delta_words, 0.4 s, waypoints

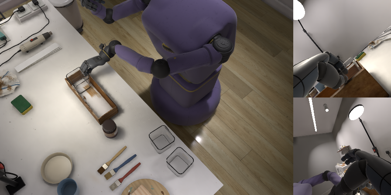R -247 937 1048, 89 24 -39, -26 -43 -87, 83, tips 17 -11 104, 26 92 107, 7 92 107. L -325 1154 788, -48 78 -40, 60 62 50, 1, tips 17 -32 105, 26 -49 107, 7 -49 107. Camera 1249, -1 87 48, 100 1 0

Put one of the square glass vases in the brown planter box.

R right 0 tipaway 0 L right 1 up 9 tipnear 1 open 36t500521500i500483499m500483499
